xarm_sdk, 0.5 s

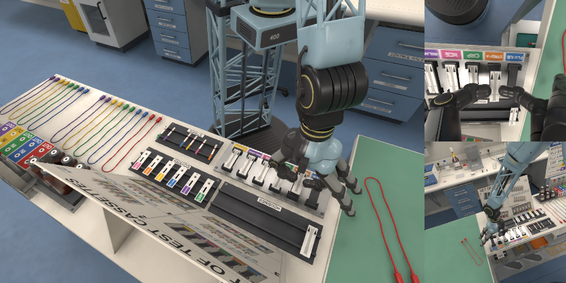R 608 -242 44, 5 3 -100, 80 60 6, 13, tips 0 -20 158, 30 120 161, 0 16 161, -30 116 164. Camera 818 -538 565, -62 22 -75, 40 92 -5
arm.set_servo_cartesian([607.9, -241.8, 44.0, 176.8, 0.6, 126.8])
arm.set_gripper_position(70)
arm.move_thumb(0.0, -19.6, 157.6)
arm.move_index(30.3, 119.7, 161.5)
arm.move_middle(0.0, 16.3, 160.5)
arm.move_ring(-30.3, 116.2, 163.5)

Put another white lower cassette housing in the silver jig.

arm.set_servo_cartesian([604.5, -239.0, 38.9, 176.9, 0.3, 126.8])
arm.set_gripper_position(0)
arm.move_thumb(0.0, -17.9, 156.8)
arm.move_index(30.3, 120.0, 161.6)
arm.move_middle(0.0, 13.2, 159.0)
arm.move_ring(-30.3, 116.6, 163.3)
